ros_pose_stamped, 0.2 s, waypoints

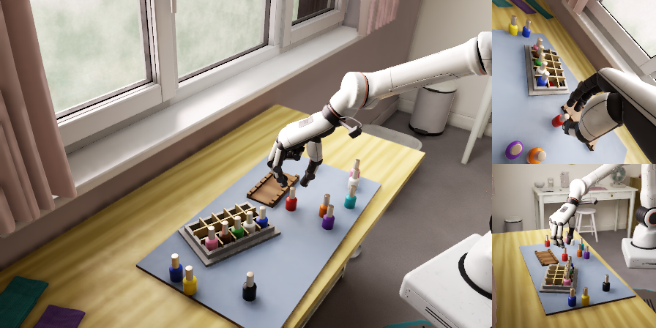R 521 255 107, 0 0 -100, 63 78 0, 33, tips 21 39 177, 34 93 178, 9 94 178, -14 57 94, -30 55 84. Camera -210 923 782, 69 -48 -54, -55 -83 3
pose: {position: {x: 0.5209, y: 0.2551, z: 0.1074}, orientation: {x: -0.333, y: -0.943, z: -0.001, w: 0.003}}
gripper: {position: 0.0328}
thumb: {thumb_x: 0.0214, thumb_y: 0.0394, thumb_z: 0.1768}
index: {index_x: 0.0337, index_y: 0.0934, index_z: 0.1780}
middle: {middle_x: 0.0090, middle_y: 0.0935, middle_z: 0.1780}
ring: {ring_x: -0.0142, ring_y: 0.0568, ring_z: 0.0939}
little: {little_x: -0.0304, little_y: 0.0551, little_z: 0.0843}

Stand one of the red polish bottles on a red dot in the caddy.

pose: {position: {x: 0.5204, y: 0.2551, z: 0.0972}, orientation: {x: -0.334, y: -0.943, z: -0.001, w: 0.003}}
gripper: {position: 0.0263}
thumb: {thumb_x: 0.0214, thumb_y: 0.0439, thumb_z: 0.1768}
index: {index_x: 0.0337, index_y: 0.0894, index_z: 0.1780}
middle: {middle_x: 0.0090, middle_y: 0.0895, middle_z: 0.1780}
ring: {ring_x: -0.0142, ring_y: 0.0567, ring_z: 0.0940}
little: {little_x: -0.0301, little_y: 0.0549, little_z: 0.0839}
